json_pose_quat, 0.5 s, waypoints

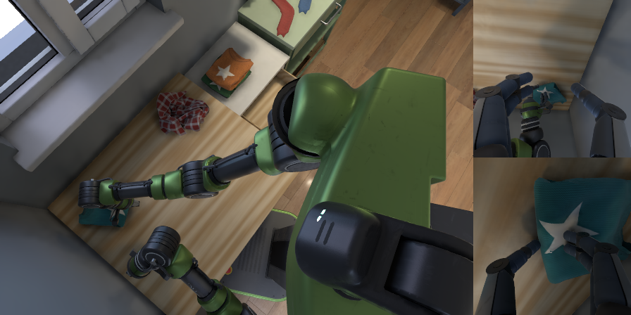R 603 -56 784, 24 4 -97, 95 18 24, 36, tips 0 -27 146, 12 26 147, -12 26 146. L 422 82 963, 25 -11 -96, 46 89 2, 60, tips 0 39 146, 12 -38 146, -12 -38 147. Base. Camera 180 4 1918, 3 -28 -96, -98 -20 3
{"right": {"position": [0.603, -0.056, 0.784], "rotation": [0.078, 0.632, 0.766, 0.093], "gripper": 0.036, "thumb": [0.000, -0.027, 0.146], "index": [0.012, 0.026, 0.147], "middle": [-0.012, 0.026, 0.146]}, "left": {"position": [0.422, 0.082, 0.963], "rotation": [0.135, 0.233, 0.963, -0.022], "gripper": 0.060, "thumb": [0.000, 0.039, 0.146], "index": [0.012, -0.038, 0.146], "middle": [-0.012, -0.038, 0.147]}, "base": [0.000, 0.000, 0.000]}

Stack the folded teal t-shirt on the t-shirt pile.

{"right": {"position": [0.603, -0.055, 0.780]}}
